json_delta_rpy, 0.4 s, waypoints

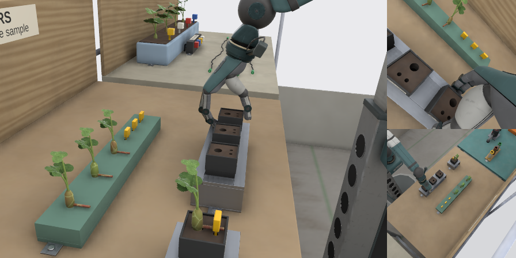R 40 -484 901, 2 36 -93, -6 -93 -36, 60, tips 15 8 124, 21 83 125, 4 85 125. Base. Camera 771 -493 1199, -91 -9 -41, -12 99 5

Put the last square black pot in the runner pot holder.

{"arm": {"position": {"x": -0.3, "y": -0.3, "z": -1.2}, "rotation": {"roll": 0.2, "pitch": -0.1, "yaw": 0.0}, "grip": 0.77, "thumb": {"thumb_x": -0.1, "thumb_y": -3.2, "thumb_z": 0.0}, "index": {"index_x": -0.1, "index_y": 11.6, "index_z": -0.6}, "middle": {"middle_x": -1.0, "middle_y": 8.1, "middle_z": -0.2}}}
